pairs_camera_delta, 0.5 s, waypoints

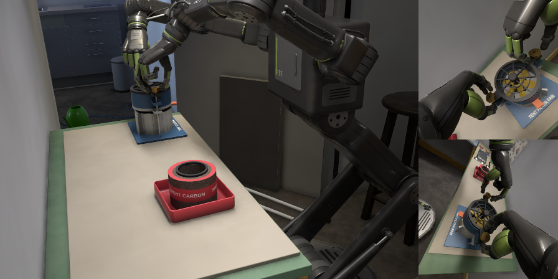R -204 -206 1355, 6 92 39, 0 39 -92, 31, tips 15 24 124, 24 70 125, 7 70 125, -10 40 66, -21 39 60. L -151 -150 1214, 5 92 39, 99 -8 7, 31, tips 16 -23 124, 24 -69 125, 6 -70 125, -10 -40 66, -21 -39 60. Base. Camera 486, -4 -92 -38

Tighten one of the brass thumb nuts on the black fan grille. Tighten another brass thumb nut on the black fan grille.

R: position x=-1 y=+1 z=-1 rotation rx=-3.4 ry=-53.7 rz=-22.2 grip=-9 thumb thumb_x=+0 thumb_y=+5 thumb_z=+0 index index_x=+0 index_y=-5 index_z=+0 middle middle_x=+0 middle_y=-5 middle_z=+0 ring ring_x=+0 ring_y=+0 ring_z=-1 little little_x=+1 little_y=+0 little_z=+0 | L: position x=-1 y=+0 z=-1 rotation rx=-2.6 ry=-53.8 rz=-22.3 grip=-9 thumb thumb_x=-1 thumb_y=-5 thumb_z=+0 index index_x=-1 index_y=+4 index_z=+0 middle middle_x=+0 middle_y=+5 middle_z=+0 ring ring_x=+0 ring_y=+0 ring_z=+0 little little_x=+0 little_y=+0 little_z=+0 | base forward=+0 left=+0 turn_left=+0.0
